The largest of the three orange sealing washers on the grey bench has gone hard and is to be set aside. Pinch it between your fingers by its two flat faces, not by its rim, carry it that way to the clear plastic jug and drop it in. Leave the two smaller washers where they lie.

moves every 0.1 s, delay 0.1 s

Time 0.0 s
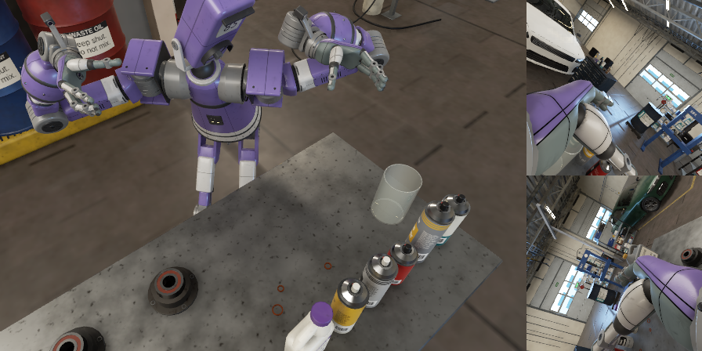C551 R417612404596492473475518405096t515488623i521606624m504606625r487607622e339676454 L552620412513525404401505488096t515512623i521394624m504394625r487393622e579645485

hold
Lm500502500
Li498500500m500519499r500511501
Li496500500m500544485r500542494
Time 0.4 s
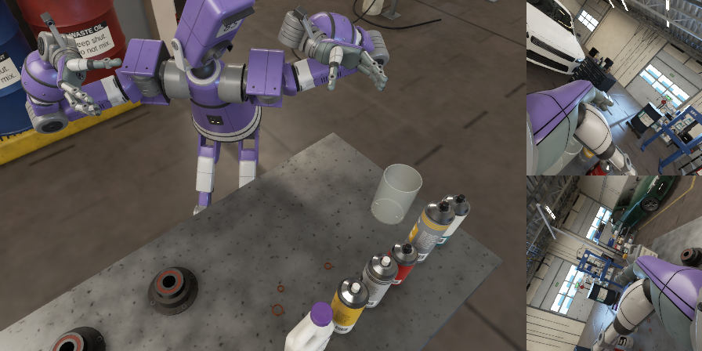C551 R417612404596492473475518405096t515488623i521606624m504606625r487607622e339676454 L552620412513525404401505488096t515512623i521394624m504395625r487393622e579645485

Li495500500m502555462r502563467
Lm502541456r503551448
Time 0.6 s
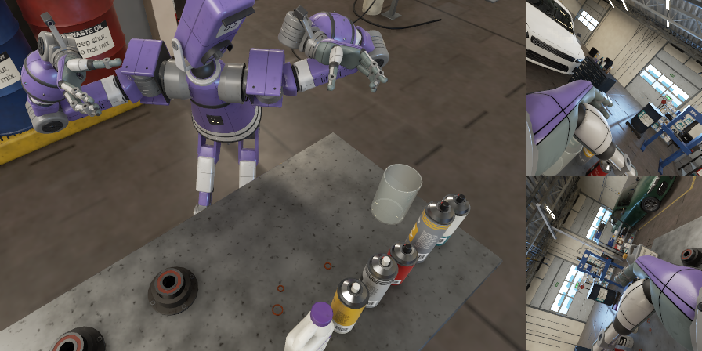C551 R417612404596492473475518405096t515488623i521606624m504606625r487607622e339676454 L552620412513525404401505488086t515512623i518395624m504428618r487422620e579645485

Li498500500m502518469r503524456
Lr501504478
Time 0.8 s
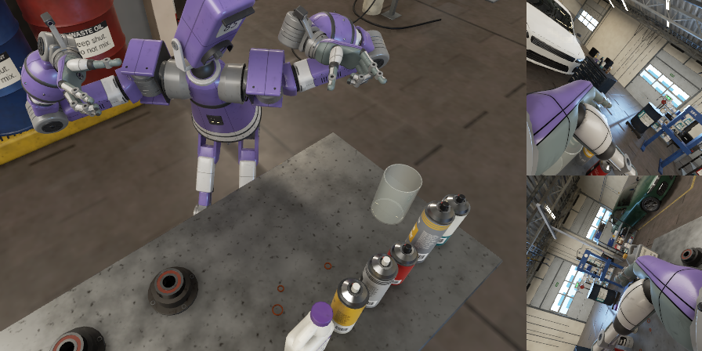C551 R417612404596492473475518405096t515488623i521606624m504606625r487607622e339676454 L552620412513525404401505488072t515512623i516396624m506455585r490459581e579645485

Lm500501494r500501493
Li500501500m500500495r500499495
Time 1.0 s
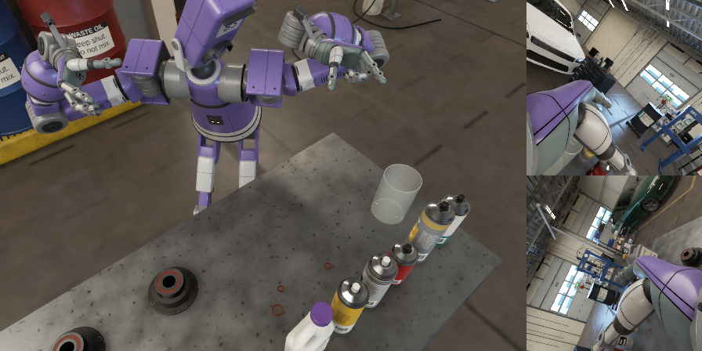C551 R417612404596492473475518405096t515488623i521606624m504606625r487607622e339676454 L552620412513525404401505488072t515512623i516395624m506456579r490461570e579645485

L498504493502501500500t500494501i500506501r500499497e499496503
L496512483504503501500t500489501i500511501e497492507
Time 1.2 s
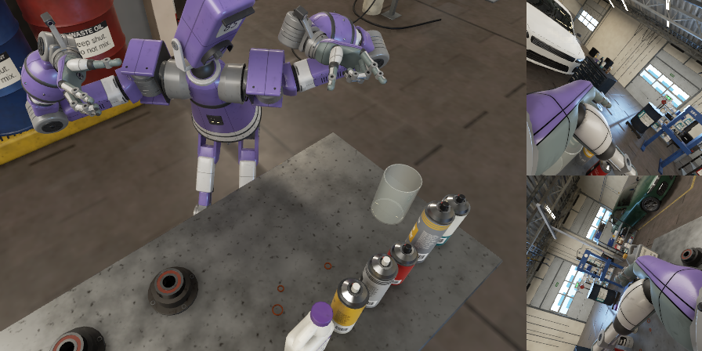C551 R417612404596492473475518405096t515488623i521606624m504606625r487607622e339676454 L552620412513525404401505488071t515512623i516396624m506456575r490460567e579645485

L493521472506506501500t500488501i500515501e497492503
L490528465508507501500t500487500i500514500
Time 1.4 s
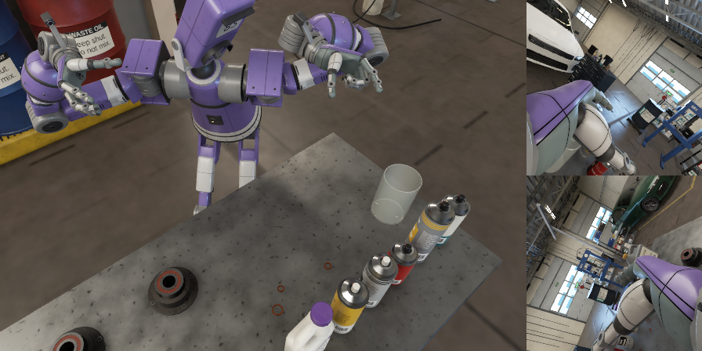C551 R417612404596492473475518405096t515488623i521606624m504606625r487607622e339676454 L551624408510528405401505491059t515504624i516404625m506456574r490460566e578643486

L488534460509508501500t500487500i500513500
L488535458510509502500t500487500i500513500
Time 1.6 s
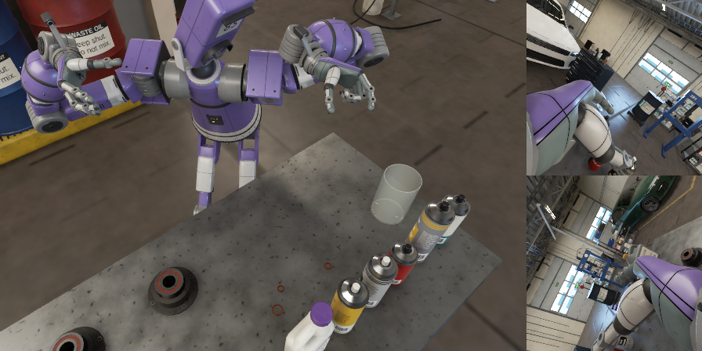C551 R417612404596492473475518405096t515488623i521606624m504606625r487607622e339676454 L548630400505535406400504496047t515497624i516413625m506456574r490460566e577641485

L488533459510509502500t500487500i500513500
L488533459510509502500t500489500i500512500
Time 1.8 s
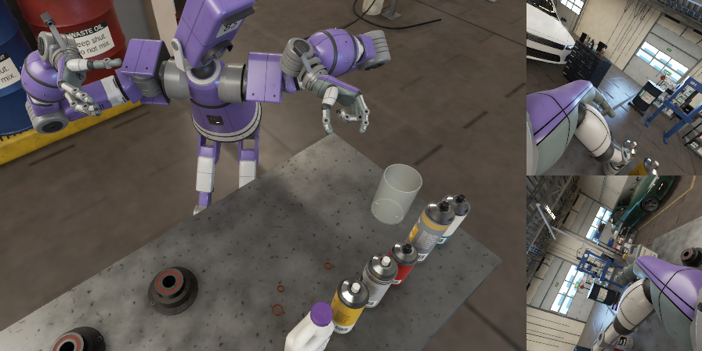C551 R417612404596492473475518405096t515488623i521606624m504606625r487607622e339676454 L546638391498541409400503503035t515489624i516421625m506456574r490460566e578641480

L487534459510509502500t500490500i500510500
L487533460509509502500t500491500i500504500
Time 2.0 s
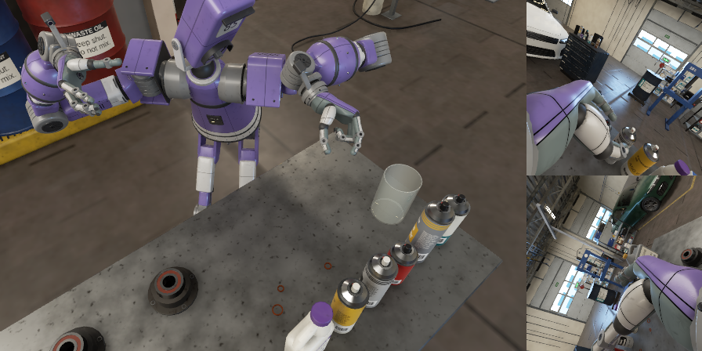C551 R417612404596492473475518405096t515488623i521606624m504606625r487607622e339676454 L543646382492548413400501510024t515482624i516429625m506456574r490460566e577639475

L487533460510510502500t500502500
L487534460510510502500t501490498i501513497m500500499r500500498
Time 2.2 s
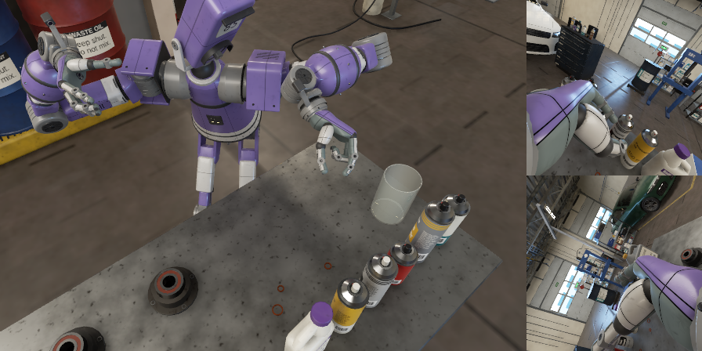C551 R417612404596492473475518405096t515488623i521606624m504606625r487607622e339676454 L540653374486554417401499516018t515477624i516432625m506456574r490460566e576636470

L486535461510510501500t500498500i499502500m500500501r500500499
L485535462510510501500t500496500m500500501r500500501
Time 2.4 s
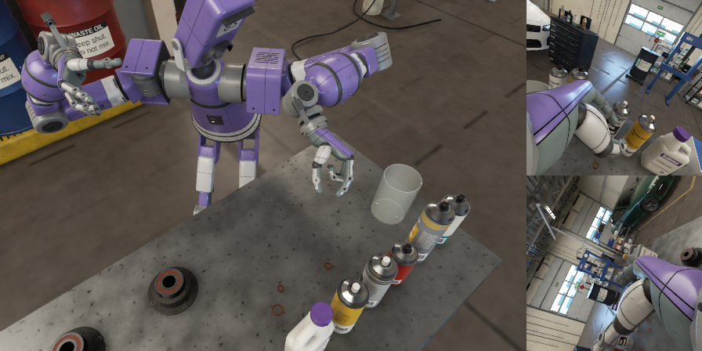C551 R417612404596492473475518405096t515488623i521606624m504606625r487607622e339676454 L537661366479560423403496523013t516474624i516438624m506456574r490460565e573634464

L484536463510510502500t500491498i500507498m500500499r500500499
L483536464510510502500t499500500i500498500m500500499r500500501
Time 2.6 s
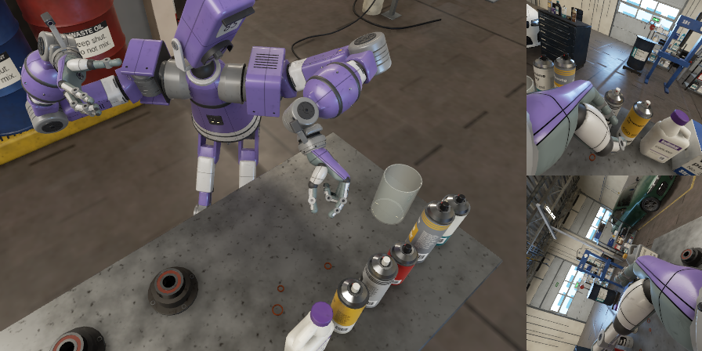C551 R417612404596492473475518405096t515488623i521606624m504606625r487607622e339676454 L533669358474566429405493529013t515473624i515435625m506456575r490460566e570631458

L482537465511510502500m501500500
L481538466511510502500m500500501r500500501
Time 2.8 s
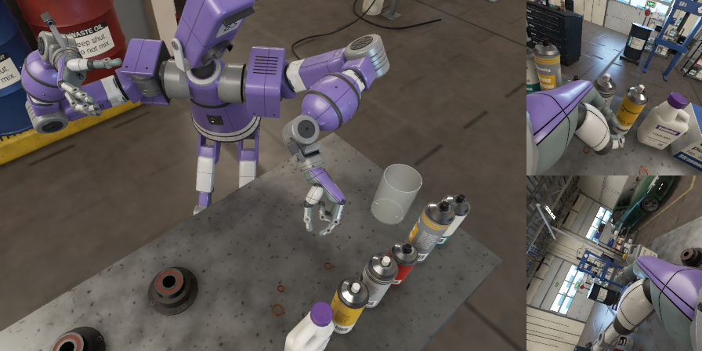C551 R417612404596492473475518405096t515488623i521606624m504606625r487607622e339676454 L529677351468571437407489535008t515470623i516438624m506456573r490460566e567629451

L480539467511510502500t500502501
L480539469510510502500
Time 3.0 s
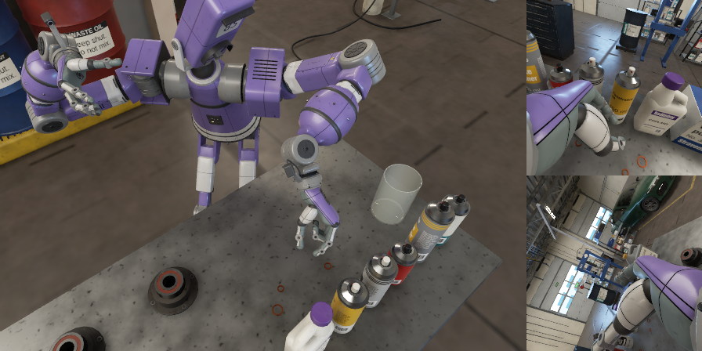C551 R417612404596492473475518405096t515488623i521606624m504606625r487607622e339676454 L525686344463575445410485540013t515473624i516434625m507456574r490460566e562628442

L478541471511511502500
L476542473511511502500
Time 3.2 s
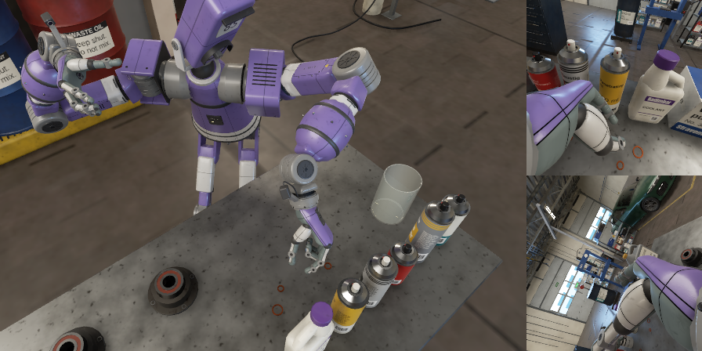C551 R417612404596492473475518405096t515488623i521606624m504606625r487607622e339676454 L521695338458579454413480545013t515473625i516434625m506456574r490460566e557629435

L478537478508508502500
L483529485504504501500e487518477
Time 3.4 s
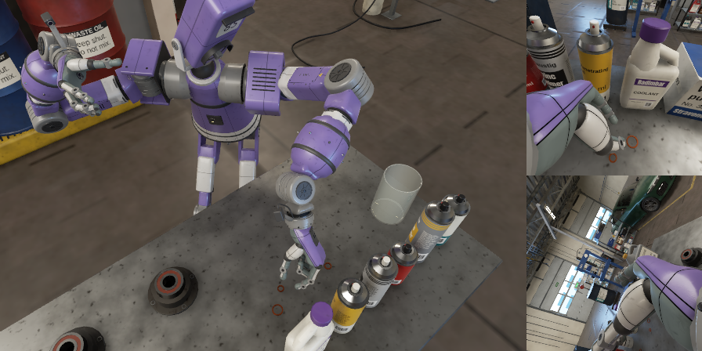C551 R417612404596492473475518405096t515488623i521606624m504606625r487607622e339676454 L515704333454581464417475550013t515473625i516434625m506456574r490460566e552631427

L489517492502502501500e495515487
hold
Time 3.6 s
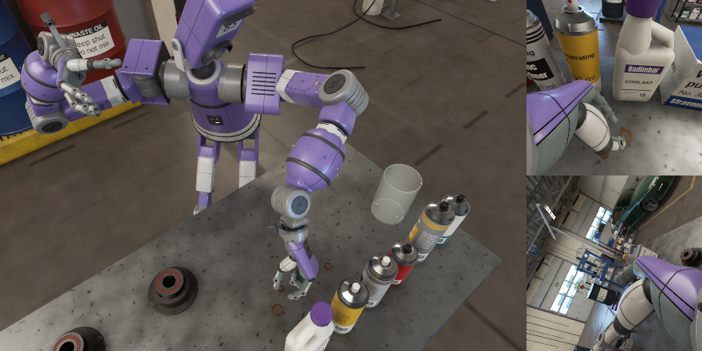C551 R417612404596492473475518405096t515488623i521606624m504606625r487607622e339676454 L512709331453582467418473551013t515473625i516434625m506456574r490460566e549635421

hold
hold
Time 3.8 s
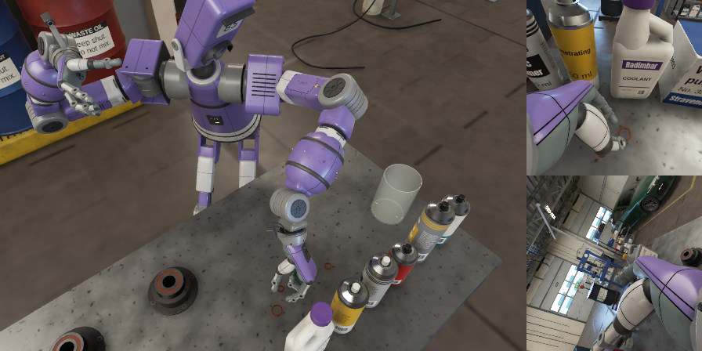C551 R417612404596492473475518405096t515488623i521606624m504606625r487607622e339676454 L512710330452582468418473551013t515473625i516434625m506456574r490460566e548637420

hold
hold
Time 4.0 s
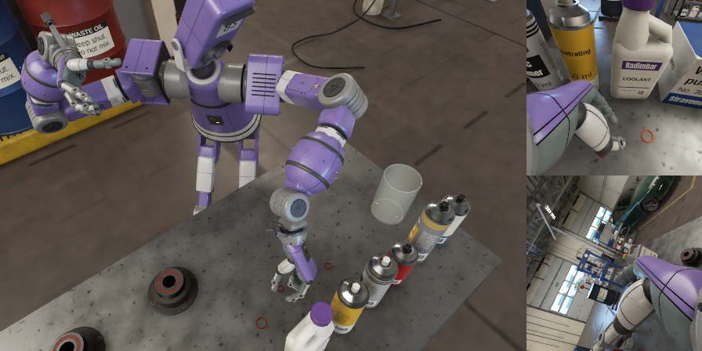C551 R417612404596492473475518405096t515488623i521606624m504606625r487607622e339676454 L512710330452582468418473551013t515473625i516434625m506456574r490460566e548637420

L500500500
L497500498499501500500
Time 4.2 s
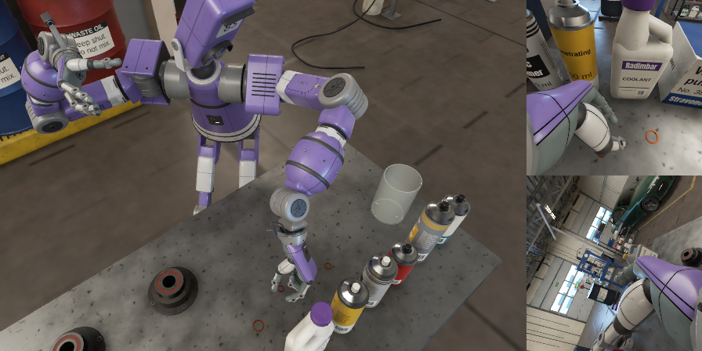C551 R417612404596492473475518405096t515488623i521606624m504606625r487607622e339676454 L512710330452582468418473551013t515473625i516434625m506456574r490460566e548637420

L492500494498503502500
L486500491497506504500
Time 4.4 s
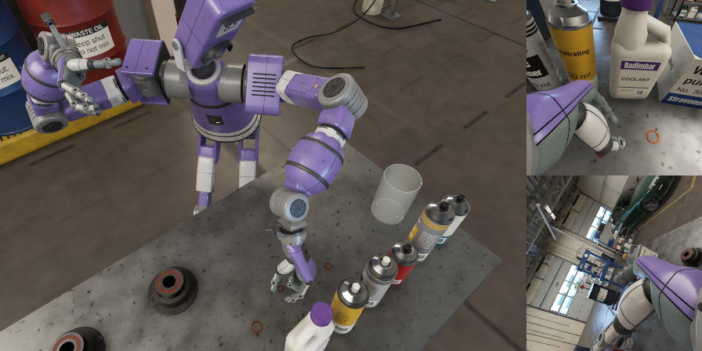C551 R417612404596492473475518405096t515488623i521606624m504606625r487607622e339676454 L511710330452581468419473552013t515473625i516434625m506456574r490460566e548637420

L482499488496508506500
L482501488496508506500
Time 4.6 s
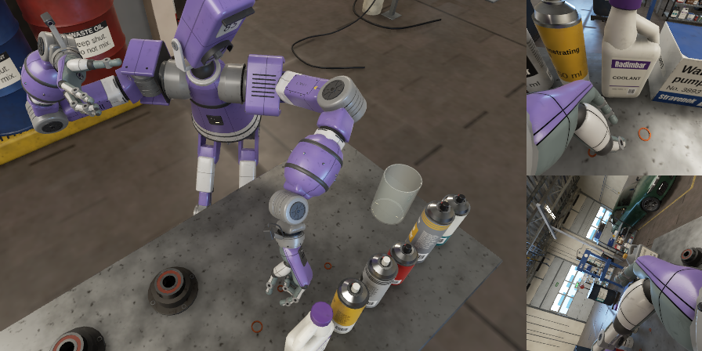C551 R417612404596492473475518405096t515488623i521606624m504606625r487607622e339676454 L507710328447579468423471557013t515473625i516434625m506456574r490460566e548638419

L485502490497506505500
L490504494498504503500
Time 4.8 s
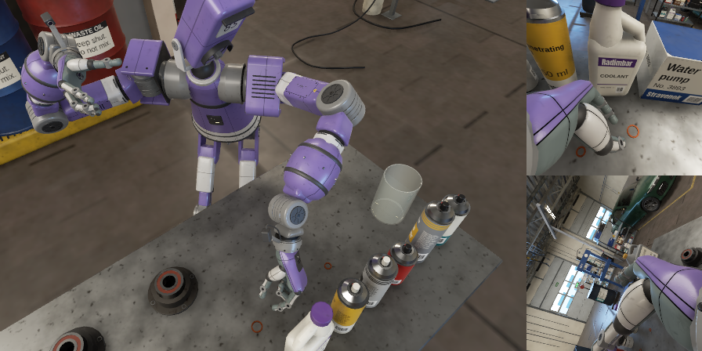C551 R417612404596492473475518405096t515488623i521606624m504606625r487607622e339676454 L503710325442576470428470562013t515473625i516434625m506456574r490460566e547640418

hold
hold
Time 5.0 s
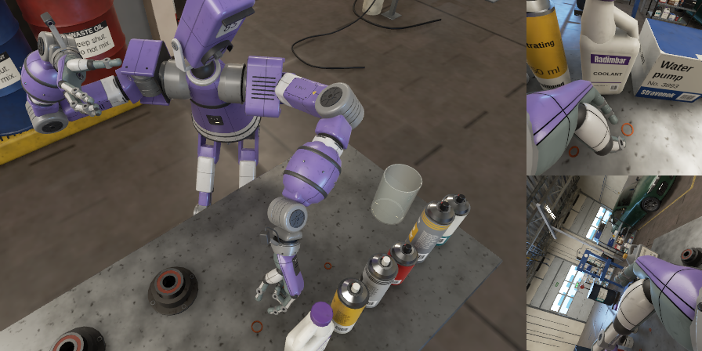C551 R417612404596492473475518405096t515488623i521606624m504606625r487607622e339676454 L501711324440574470430469564013t515473625i516434625m506456574r490460566e546641417

hold
L495504496e497506495
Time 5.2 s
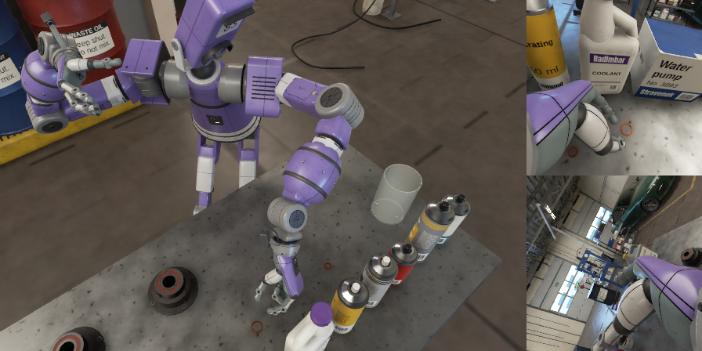C551 R417612404596492473475518405096t515488623i521606624m504606625r487607622e339676454 L501711324440574470430469564013t515473625i516434625m506456574r490460566e546641416

L489509492e495515490
L486514490e493519488
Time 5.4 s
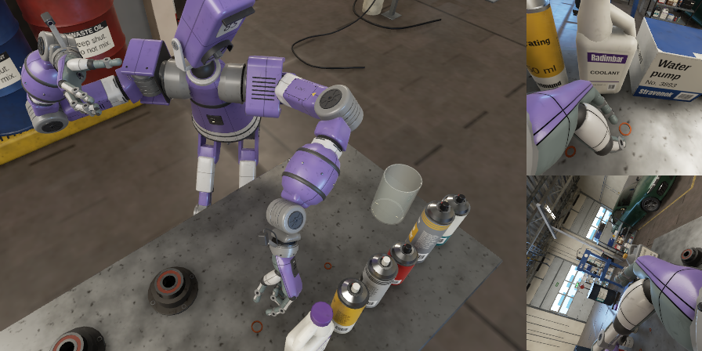C551 R417612404596492473475518405096t515488623i521606624m504606625r487607622e339676454 L500712323440574470430469564013t515473625i516434625m506456574r490460566e546642416

L486516489e490517488
L489515490501500501500e489514489
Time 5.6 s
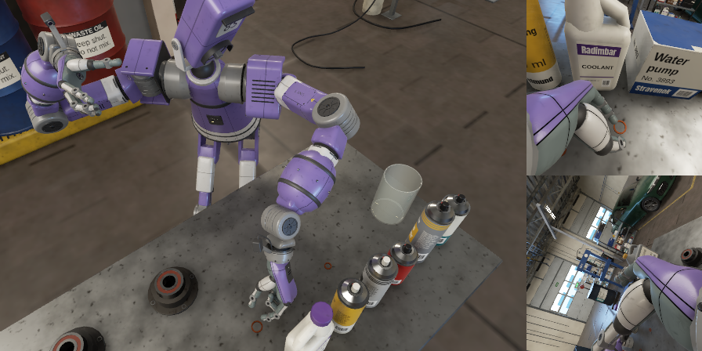C551 R417612404596492473475518405096t515488623i521606624m504606625r487607622e339676454 L497715321440574470430469564013t515473625i516434625m506456574r490460566e545646413

L491513493e491510492
L494511496
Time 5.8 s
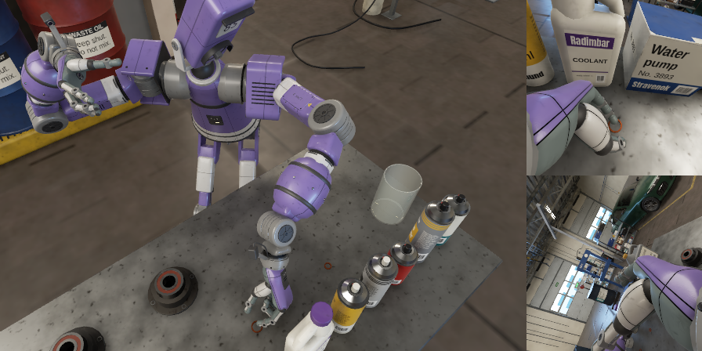C551 R417612404596492473475518405096t515488623i521606624m504606625r487607622e339676454 L495718319440574471430468564013t515473625i516434625m506456574r490460566e542649411

L497509498
hold
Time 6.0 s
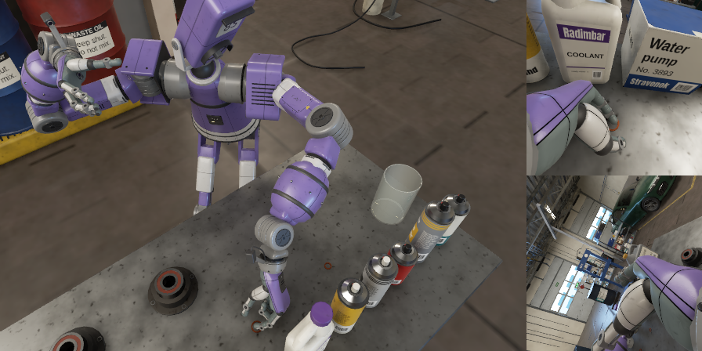C551 R417612404596492473475518405096t515488623i521606624m504606625r487607622e339675454 L493720318439574471430468564013t515473625i516434625m506456574r490460566e541651410

L500503500i499498501
hold
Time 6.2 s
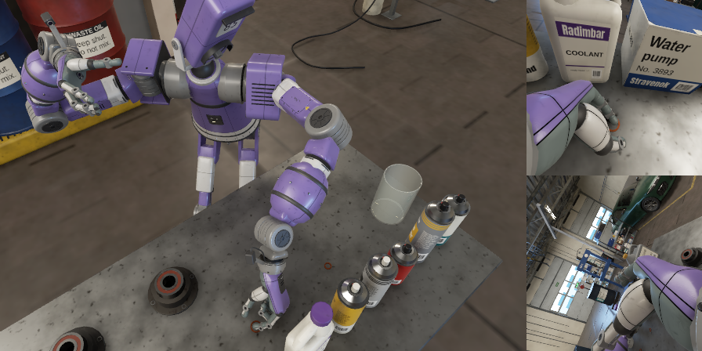C551 R417612404596492473475518405096t515488623i521606624m504606625r487607622e339676454 L493720318440574470430468564012t515473625i516436625m506457574r490460566e540651409

Li498496502
L500503501
L500503504i498494501
L500504508i498493501
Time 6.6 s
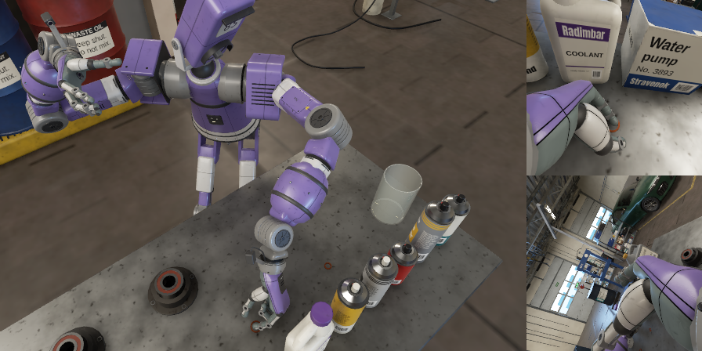C551 R417612404596492473475518405096t515488623i521606624m504606625r487607622e339676454 L493720318440574470430468564012t515473625i515437625m506457574r490460566e540651409

L501504512501501499500
L501504516501502499500i498493501
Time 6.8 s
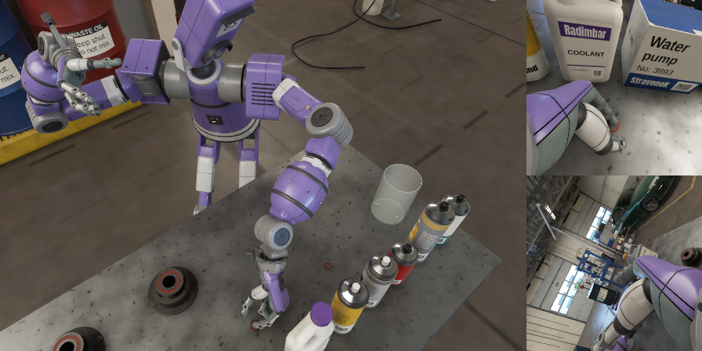C551 R417612404596492473475518405096t515488623i521606624m504606625r487607622e339676454 L493720319439574470430468564012t515473625i515436625m506456574r490460566e541651410

L502504519501502499500i498492501
L503504522501502499500
